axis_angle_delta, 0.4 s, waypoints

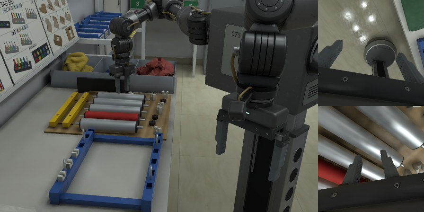R 150 -637 108, 0 0 -100, -100 0 0, 38. L 564 287 333, 0 0 -100, 0 -100 0, 110. Base. Camera 1097 598 691, -64 -66 -39, -73 68 3

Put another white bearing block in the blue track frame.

right position: -10.2 -6.8 -2.2; rotation: -0.03 0.01 -1.00 10.8
left position: 0.0 0.0 0.0
base: 0.0 0.0 0.0
